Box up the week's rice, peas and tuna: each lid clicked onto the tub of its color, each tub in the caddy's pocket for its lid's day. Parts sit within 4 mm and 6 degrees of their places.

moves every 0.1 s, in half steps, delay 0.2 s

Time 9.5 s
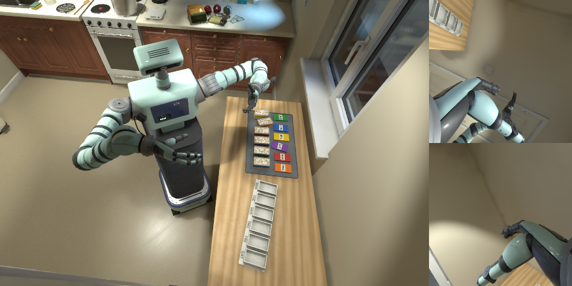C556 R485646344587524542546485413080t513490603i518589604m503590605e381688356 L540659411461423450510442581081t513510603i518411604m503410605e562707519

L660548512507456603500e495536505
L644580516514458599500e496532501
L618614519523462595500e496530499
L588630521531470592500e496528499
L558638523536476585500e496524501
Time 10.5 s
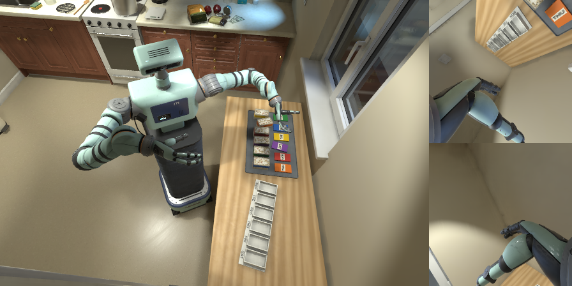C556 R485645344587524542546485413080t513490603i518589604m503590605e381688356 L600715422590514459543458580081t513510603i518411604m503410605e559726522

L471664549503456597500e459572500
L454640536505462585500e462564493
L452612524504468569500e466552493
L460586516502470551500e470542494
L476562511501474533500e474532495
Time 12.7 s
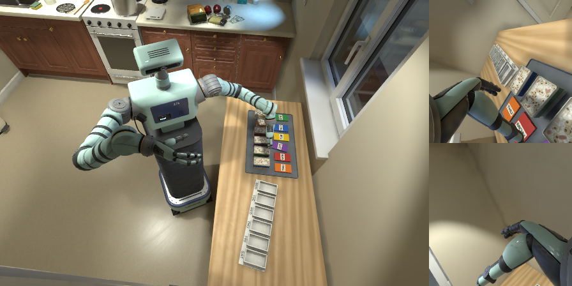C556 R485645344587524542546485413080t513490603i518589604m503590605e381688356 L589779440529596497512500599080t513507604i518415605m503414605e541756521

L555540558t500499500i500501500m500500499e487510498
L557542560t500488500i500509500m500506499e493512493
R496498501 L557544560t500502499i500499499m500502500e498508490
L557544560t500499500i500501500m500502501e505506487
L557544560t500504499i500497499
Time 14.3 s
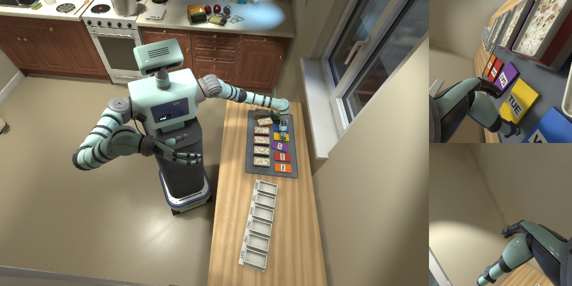C556 R485645344587524542546485413080t513490603i518589604m503590605e381688356 L623809473529596497512500599066t513500605i518421605m504422606e545758513

L504504497
L509512494
L505512497
L500508500
L498512500
L498518500t500497500i500504500m500502499
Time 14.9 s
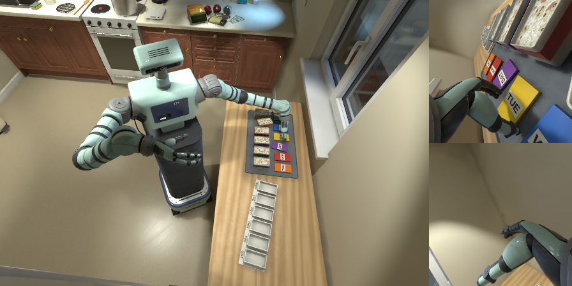C556 R485646344587524542546485413080t513490603i518589604m503590605e381688356 L624811473529596497512500599066t513500605i518421605m504422606e546758510

L498518500t500492500i500510500m500508499
L496514501t500488500i500513500m500512500
L496508503t500499500i500502500m500502500
Lt500491500i500509501m500502500
Lt501477497i501517499m500506499
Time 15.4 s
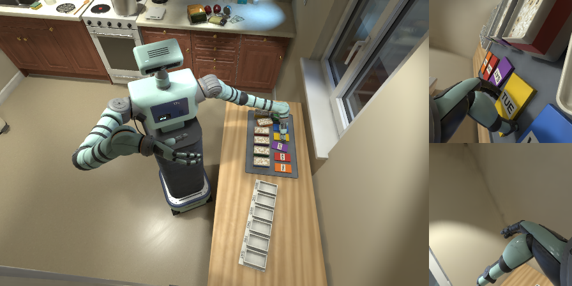C556 R485645344587524542546485413080t513490603i518589604m503590605e381688356 L624815472529595496512500599055t513494605i517426605m503427605e547759508

Lt502464492i501525497m500512498
L499508504502500500500t502467492i501526496
L499504504t502466491i500528495m500516497
L499486506
L497460507
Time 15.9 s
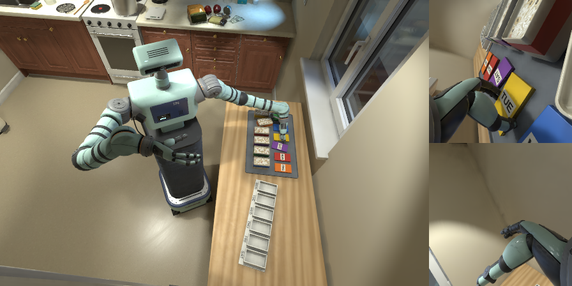C556 R485646343587524542546485413080t513490603i518589604m503590605e381688356 L624815472530595495512501599052t513491605i517427605m503426605e547759508

L492432510
L484416520t503464490m501513497
L474416534500502500500
L463426548
L456442562498502500500e461482557
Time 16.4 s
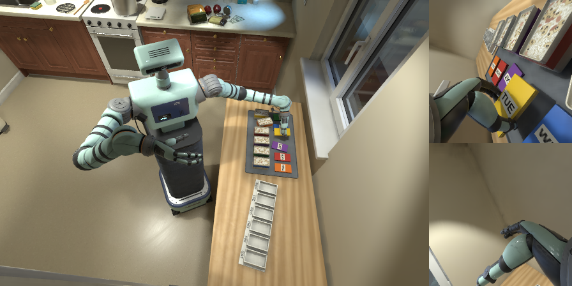C556 R486645344587524542546485413080t513490603i518589604m503590605e381688356 L622801476530595497512499599051t513492605i517429605m503428605e545756516

L449460572e452488555
L445476579e446488554
L441488581500502502500e441490549
L439494582500504502500
L439500582
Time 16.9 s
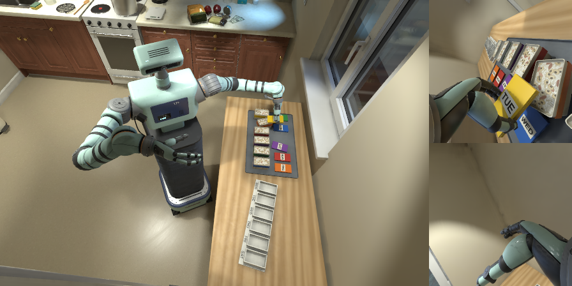C556 R486646344587524542546485413080t513490603i518589604m503590605e381688356 L609790494530595496513500599051t513492604i517429605m504428605e533751532

L444504577
L452508567500502500500
L467510548
L479510527
L488508513
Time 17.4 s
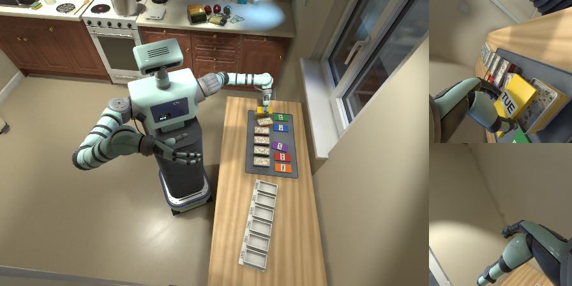C556 R485645344587524542546485413080t513490603i518589604m503590605e381688356 L595792513530595496515500599051t513492604i517429605m504428605e517749541

L495504505
hold
L498498500
hold
hold
hold
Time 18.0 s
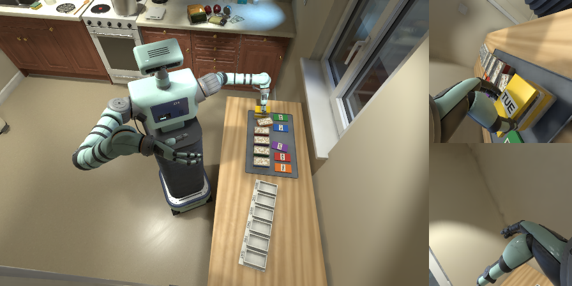C556 R485645344587524542546485413080t513490603i518589604m503590605e381688356 L593794516529595496515500599051t513492604i517429605m504428605e514749542

hold
Lt503464491i500525496m500513498
L498496498
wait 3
L502506500500502512500
L504514497501504524500
L504516497502502518500
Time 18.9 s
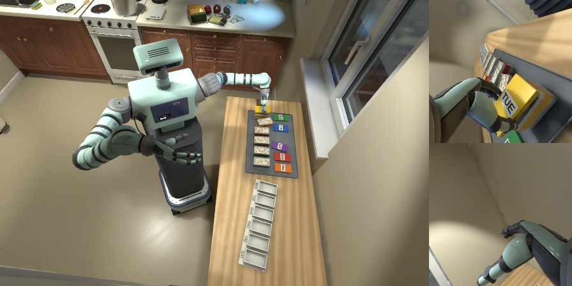C556 R485645344587524542546485413080t513490603i518589604m503590605e381688356 L593794516528596496515500599051t513493604i518429605m503428605e514749542

L502514500
L498512500
L496512501
L496512501
L498514500
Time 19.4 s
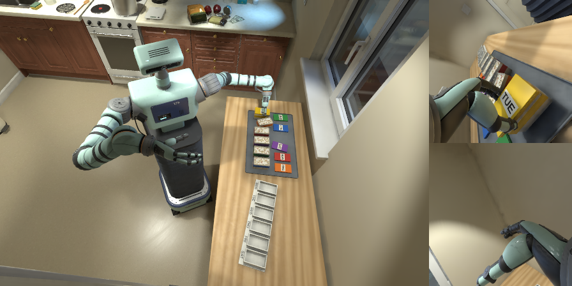C556 R486645344587524542546485413080t513490603i518589604m503590605e381688356 L593799516518598496516501599051t513493604i518429605m503428605e521748540

L498516500
L498518500
hold
L500516500
hold
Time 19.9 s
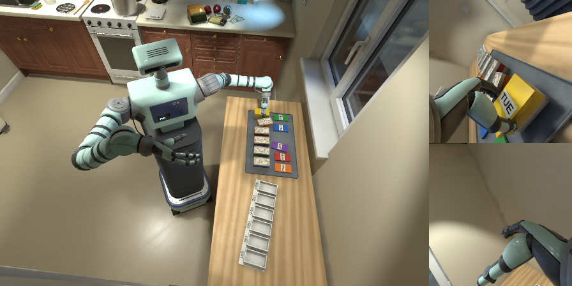C556 R484645344588524542546485413080t513490603i518589604m503590605e381688356 L593801516519598496516501599051t512493604i517429605m503429605e521749539

hold
L500482500
L500448500
L502416500e499462525
L498398492500502500500
L492400471
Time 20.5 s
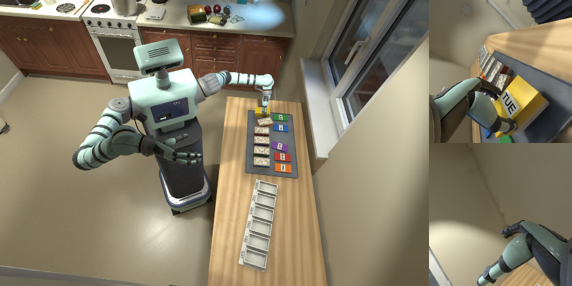C556 R486646344587524542546485413080t513490603i518589604m503590605e381688356 L594795516518598496516501599052t513493604i518429605m503429605e520747541

L489414447500502500500
L490440422498502500500
L493464404498504500500
L493482393
L490492390498502502500
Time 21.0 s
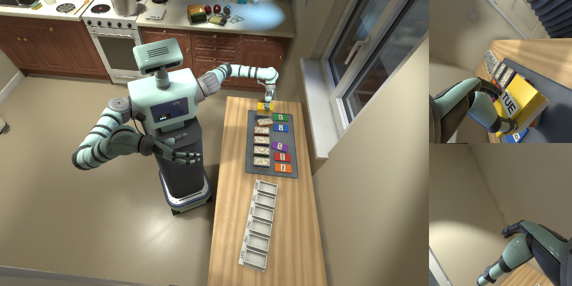C556 R485645344588524542546485413080t513490603i518589604m503590605e381688356 L592774502518598496518500598051t513493604i518429605m503429605e522736546

L490494390498504500500e539520472
L488494390
L488494390t502464491
L488496390498502500500
L488496390498504500500
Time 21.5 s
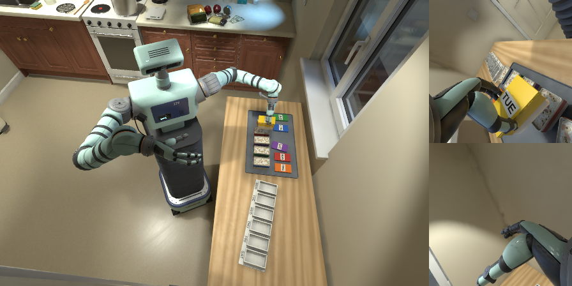C556 R486645344587524542546485413080t513490603i518589604m503590605e381688356 L590773472518598496520500598051t513493604i518429605m503429605e532739540

L490496390e556512446
L490494392500502498500e555512440
L488494390500504498500
L488494390
L488494390498502500500
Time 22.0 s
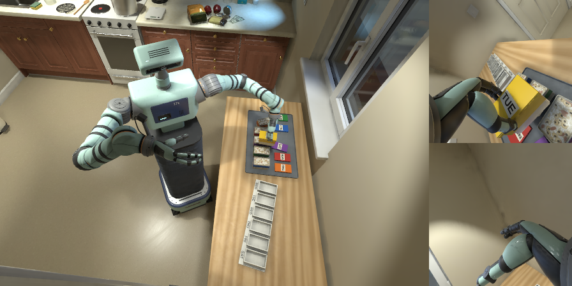C556 R486646344587524542546485413080t513490603i518589604m503590605e381688356 L588773442518598496523500597052t512493604i518429605m503429605e547741527

L488494392e546508415
L490494392498502498500e539514408
L490494390498504498500
L488494390
L488492392
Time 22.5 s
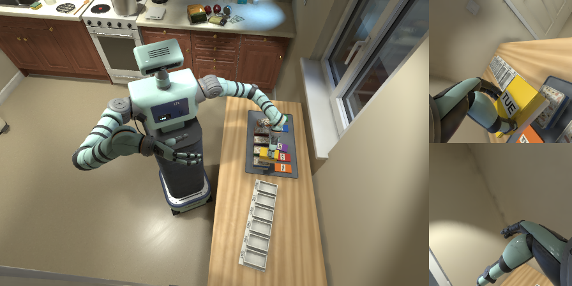C556 R485646344587524542546485413080t513490603i518589604m503590605e381688356 L586773411517598496525500597051t512493604i518429605m503429605e561742505

L488492392498502498500e509516392
L488494390498504498500
L488498390
L488508392498502500500
L489522398
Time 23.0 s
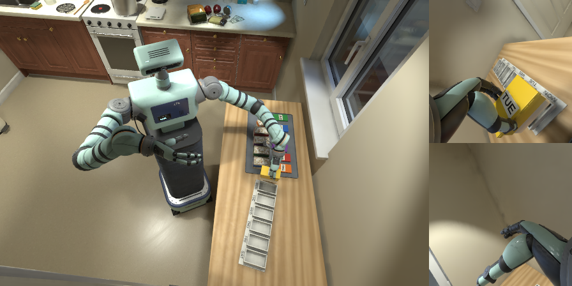C556 R485645344587524542546485413080t513490603i518589604m503590605e381688356 L584773381517598495527500596051t512493604i518429605m503429605e566745477

L490542418498502498500
L490558443
L494554471
L496540491
L496522501
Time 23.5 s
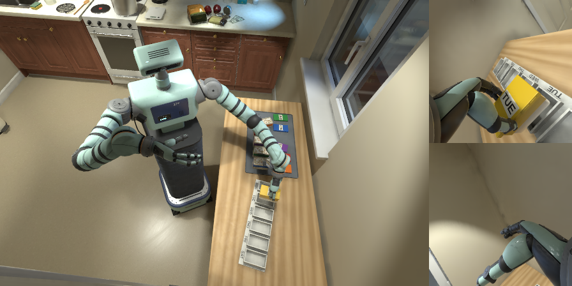C556 R485646343587524542546485413080t513490603i518589604m503590605e381688356 L582785359516599495529500596051t512493604i518429605m503429605e560747453

L496508503
hold
L498498500
L498496500
hold
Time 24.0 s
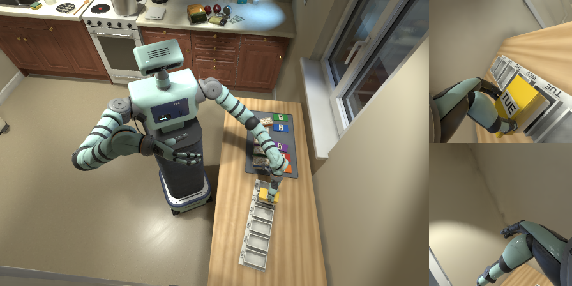C556 R485645344587524542546485413080t513490603i518589604m503590605e381688356 L582790358517598494529501596051t512493604i518429605m503429605e558750451

hold
hold
L497494505
hold
hold
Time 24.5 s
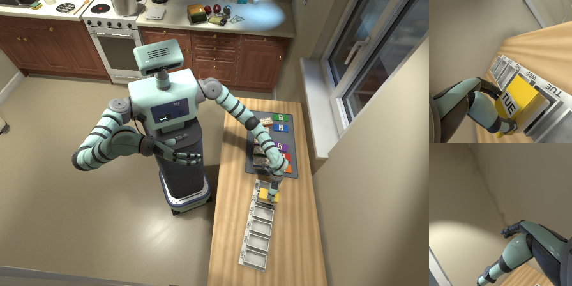C556 R485645344587524542546485413080t513490603i518589604m503590605e381688356 L582790358517598494529501596051t512493604i518429605m503429605e558750451

hold
L496494501502500508500
L496496501503500516500
L496502501502500512500
L496508503
L498516502
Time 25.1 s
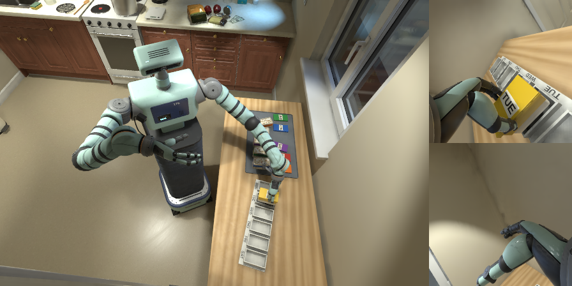C556 R485645344587524542546485413080t513490603i518589604m503590605e381688356 L582790358511599495529501596051t512493604i518429605m503429605e558749450

L498522502
L496524503
L496522503t501472495i499519497m501509498
L496516503t500490500i500506500m500503500
L496508501t500501500i500499500m500499500
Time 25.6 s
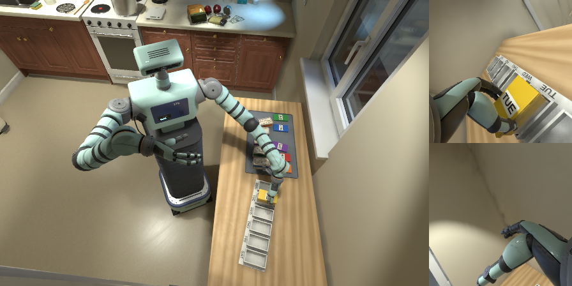C556 R485645344587524542546485413080t513490603i518589604m503590605e381688356 L582796358509599496529501596051t512493604i518429605m503429605e556751449

Lt501501500
Li500499500m500499500
L498498502t501491500i500504500m500502500
Lt502481499i500511500m500506500
Lt502471496i499518498m500510499
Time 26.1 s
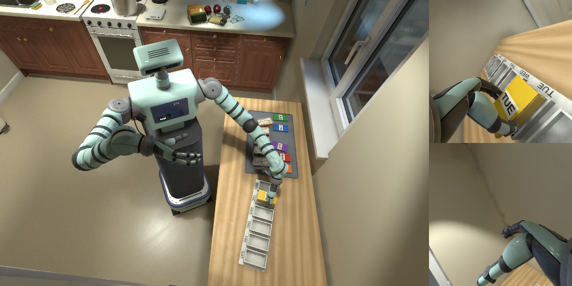C556 R485645344587524542546485413080t513490603i518589604m503590605e381688356 L582799359510599496529501596054t512495604i518428606m504427605e555751448

Lt502469494i499519497m500511498
Lt501484499i500509499m500505499
Lt500501500i500499500m500499500
Lt500502500i500498500m500498500
L498494502t500502500i500498500m500498500
L501486506t500499500i500501500m501500500
L504474511t501500500i500499500m500499500
L514470530500498498500t500503500i500497500m500497500
L530472557499496496500i500497500
L542480577499494494500
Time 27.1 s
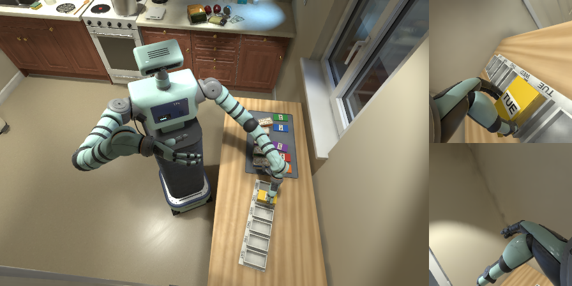C556 R485646343587524542546485413080t513490603i518589604m503590605e381688356 L582797359510599496529501596057t512495604i518426605m504426605e556751449

L546492585498494492500t501501500
L546502587498492492500
L548506584498492490500e504506569
L547510582500492490500e499506564
L546514585500492492500
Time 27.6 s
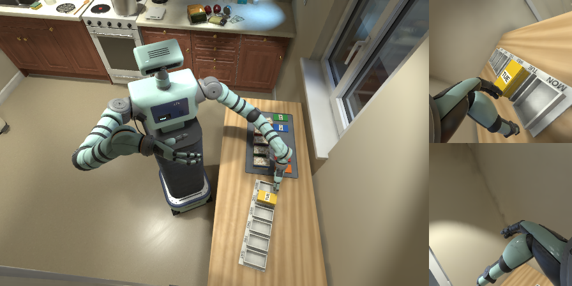C556 R485645344587524542546485413080t513490603i518589604m503590605e381688356 L593794379516599495523501597063t512498605i518423605m504423605e562751469

L546516585498492490500
L543522583500492490500
L540528578500492490500
L536534568500492492500
L526534550501494494500
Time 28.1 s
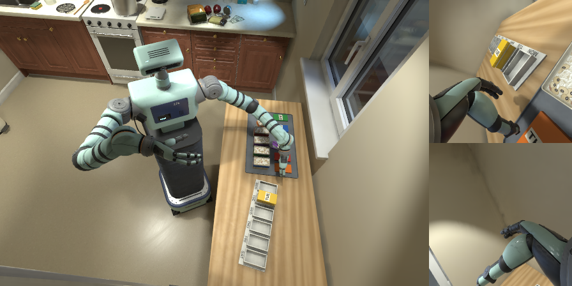C556 R485645344587524542546485413080t513490603i518589604m503590605e381688356 L607799402525597496516500599063t513498605i518423605m504423605e560752487

L514530528
L504520511
L499510504500500498500
L498502500
hold
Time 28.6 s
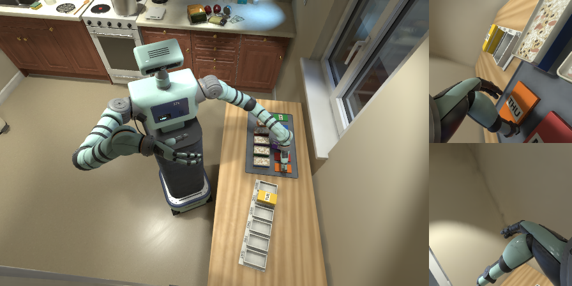C556 R485645344587524542546485413080t513490603i518589604m503590605e381688356 L614808414529596497512500599063t513498605i518423605m504423605e558754492

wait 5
L496496501
hold
L498496500
hold
hold
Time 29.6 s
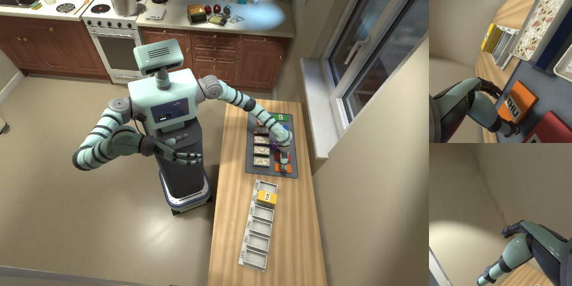C556 R485645344587524542546485413080t513490603i518589604m503590605e381688356 L614809414530595496512500599063t513498605i518423605m504423605e557755492

L496506499t500502500i500498500m500498500
L496516499
L496520499t500501500
L496520501t500497500i500503500m500503500
L498518502t500491500i500509500m500509500
L498512502t500488500i500512500m500512500
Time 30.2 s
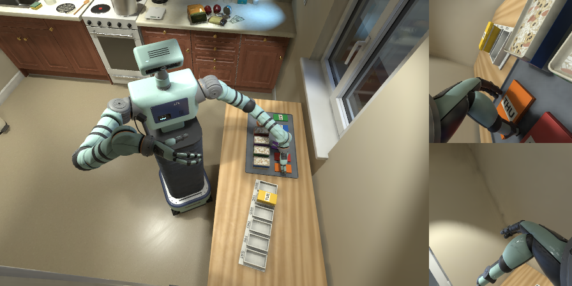C556 R485645344587524542546485413080t513490603i518589604m503590605e381688356 L613812413530595496512500599066t512500605i518422605m504421605e557756490

L496506503t500493500i500507500m500507500
Lt501489500i500508500m500503500
Lt501475497i500516499m500507499
Lt502465492i500523497m500511498
L501506504i500524497m500512498
